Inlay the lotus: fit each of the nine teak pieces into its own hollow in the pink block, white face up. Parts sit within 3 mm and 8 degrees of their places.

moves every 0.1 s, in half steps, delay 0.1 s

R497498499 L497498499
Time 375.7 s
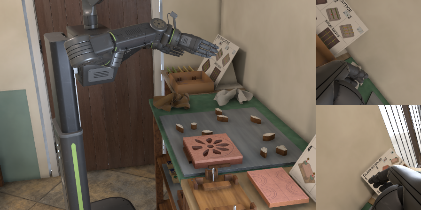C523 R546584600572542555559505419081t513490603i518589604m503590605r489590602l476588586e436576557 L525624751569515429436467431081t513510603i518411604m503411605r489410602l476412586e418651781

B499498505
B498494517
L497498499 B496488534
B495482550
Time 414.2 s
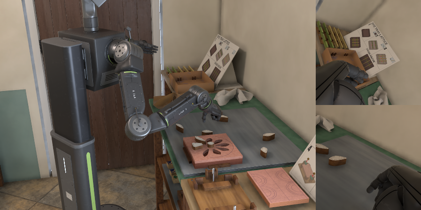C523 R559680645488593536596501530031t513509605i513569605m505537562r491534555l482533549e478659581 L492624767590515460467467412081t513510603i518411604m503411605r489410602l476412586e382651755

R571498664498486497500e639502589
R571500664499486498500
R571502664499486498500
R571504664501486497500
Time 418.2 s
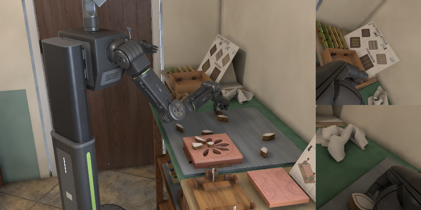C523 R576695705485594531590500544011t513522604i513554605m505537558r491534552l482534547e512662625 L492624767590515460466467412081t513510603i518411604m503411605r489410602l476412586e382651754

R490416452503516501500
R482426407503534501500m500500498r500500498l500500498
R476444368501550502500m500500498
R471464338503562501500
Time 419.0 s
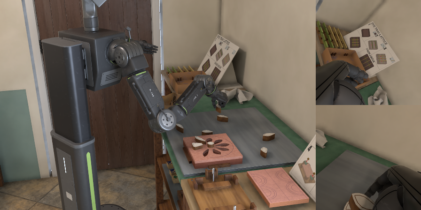C523 R572679675498592538600500506011t513522604i513554605m505537553r492535548l482535543e500665605 L492624767590515460466467412081t513510603i518411604m503411605r489410602l476412586e382651754

R466500312503572501500
R466500312502572499500
R466502312502572499500
R466504315500572500500
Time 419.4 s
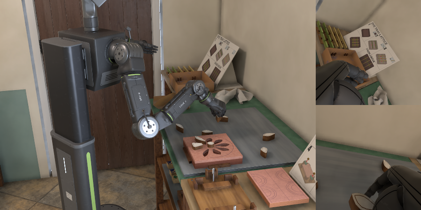C523 R567678647512591539595500469011t513522604i513554605m505537553r492535548l482535543e483667595 L492624767590515460466467412081t513510603i518411604m503411605r489410602l476412586e382651754

R465506322500570500500
R471510349500560500500e427496490
R477516384499546498500e448490482
R486524428499528498500e467484471
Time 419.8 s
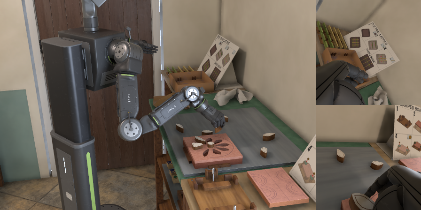C523 R563679620525591533578501438011t513522604i513554605m505537553r492535548l482535543e468666592 L492624767590515460466467412081t513510603i518411604m503411605r489410602l476412586e382651754

R491532461e480486477
R496532483e487492487
R497526492t502511497m500501500r500501499l500500499e491496497
hold
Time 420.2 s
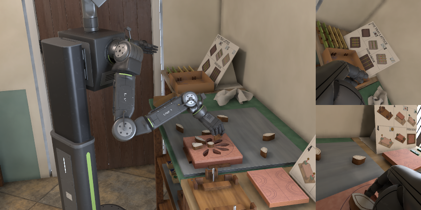C523 R562684611530591530570500429011t513522604i513554605m505537553r492535548l482535543e463664589 L492624767590515460466467412081t513510603i518411604m503411605r489410602l476412586e382651755

R497508499500502500500
R497502499
hold
hold
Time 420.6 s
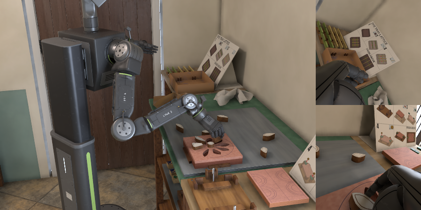C523 R562685611530591529570500429011t514522604i513554605m505538553r492536547l482535542e463664589 L492624767590515460466467412081t513510603i518411604m503411605r489410602l476412586e382651755

hold
R498500497500498500500
R498502497500496500500
R497506495
R498508497
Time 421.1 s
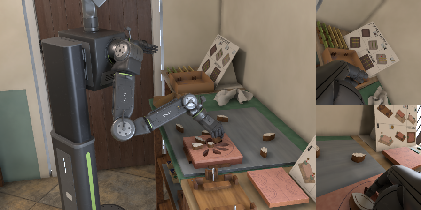C523 R562686611530591530571500429011t514522604i513554605m505538553r492536547l482535542e463664589 L492624767590515460466467412081t513510603i518411604m503411605r489410602l476412586e382651754

R495508496
R495508496
R496508498497500502500
R499510498494500506500
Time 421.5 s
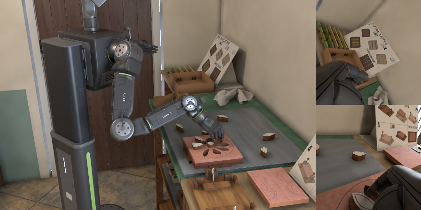C523 R561687611529591530571500430011t514522604i513554605m505538553r492536547l482535542e462664589 L492624767590515460467467412081t513510603i518411604m503411605r489410602l476412586e382651755

R501510502493500507500
R501512502491500508500
R501508502
hold
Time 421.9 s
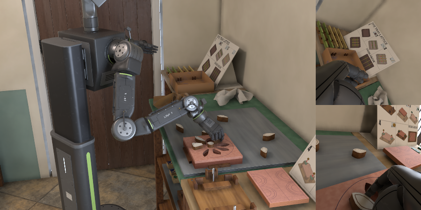C523 R561689611526593526571500430011t514522604i513554605m505538553r492536547l482535542e464665589 L492624767590515460467467412081t513510603i518411604m503411605r489410602l476412586e382651754

hold
hold
Rt501508499i501492498
Rt500503499i500497499
Rt500499500i500501500
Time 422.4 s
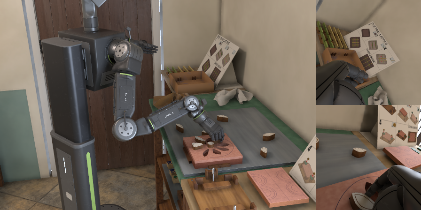C523 R562689611525594525571500430011t514522604i513554605m505538553r492536547l482535542e464665589 L492624767590515460466467412081t513510603i518411604m503411605r489410602l476412586e382651754

Rt500499500
Rt500498500i500502500
Rt500498500i500502500
Rt500494500i500507500m500500501r500499501l500499501
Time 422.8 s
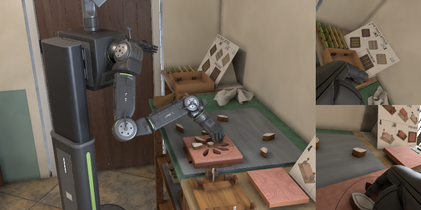C523 R562689611525594525571500430014t514520604i513556605m505538553r492536547l482535542e464665589 L492624767590515460466467412081t513510603i518411604m503411605r489410602l476412586e382651754

Ri500507500m500499504r500498503l501498502
Rm500498506r500499505l500499503
Rt499498500m500499506r500499504l501498504
R499496498m500500505l500499505
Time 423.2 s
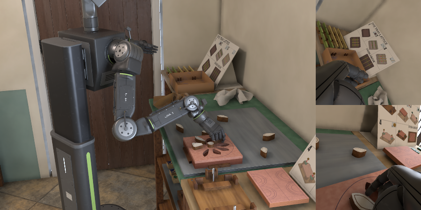C523 R562689611525594525571500430022t514515604i513563605m505537557r492534550l482534544e464665589 L492624767590515460467467412081t513510603i518411604m503411605r489410602l476412586e382651754

R499478498r500500502
R500458500502500499500m500500502r500500502
R516446506507508493500e527502501
R538444514515518486500m500500501r500500502l501500501e544502502
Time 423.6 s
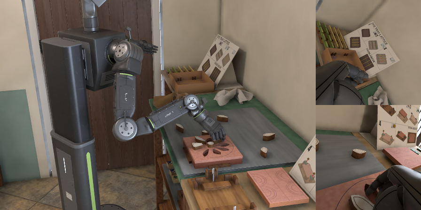C523 R562686611525593525571500430023t513514604i513564605m505536562r492534553l482533549e466664589 L492624767590515460466467412081t513510603i518411604m503411605r489410602l476412586e382651754

R575456527523536473500e566518536
R607470540526552464500r500500502e586534578
R631484548521564467500e605552658
R643490555512568478500e624544720
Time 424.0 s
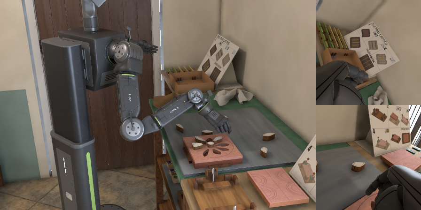C523 R574679615542586529557500418023t513514604i513564605m505537562r492534555l482533550e477669598 L492624767590515460467467412081t513510603i518411604m503411605r489410602l476412586e382651755

R644496557501568497500e643512779
R640502562493566519500e662460786
R624512562490558533500e665416746
R602524558492546539500e647396674
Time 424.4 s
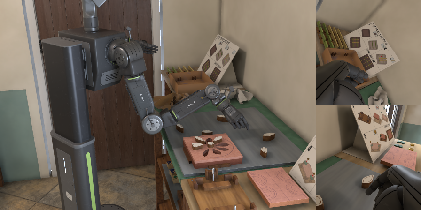C523 R594679621553583516528500404023t513514604i513564605m505537562r492534556l482533550e494671628 L493624767590515460467467412081t513510603i518411604m503411605r489410602l476412586e382651754

R573526543495532532500e613406603
R542518528
hold
R505502504
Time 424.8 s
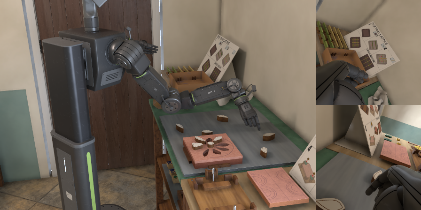C523 R608684628539592503506500400023t513514604i513564605m505537562r492534556l482533550e514656651 L493624767590515460467467412081t513510603i518411604m503411605r489410602l476412586e382651754

hold
hold
hold
R523518499t500499500i500502500e522478507
